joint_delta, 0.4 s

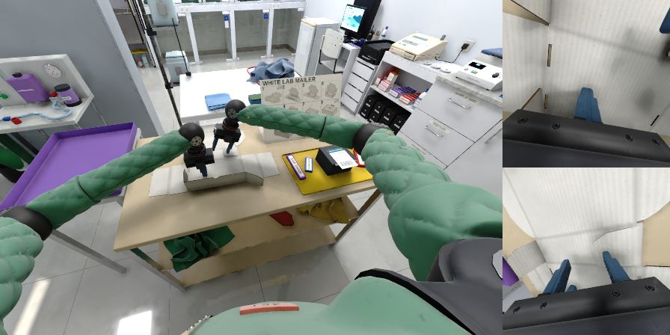R joints 67 35 -77 95 -96 71 -124, 808 -39 859, 1 40 -92, -2 -91 -40, 60. L joints 57 33 -70 108 64 -96 68, 697 50 835, 1 -4 -100, -1 -100 4, 0. Torso joints 686. Base. Head -14 47. Camera 139 -20 1444, 66 -16 -74, -24 -97 0

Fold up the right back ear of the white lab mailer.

R542494486485529592503501 L493500495495496507497500 T499 B500500500
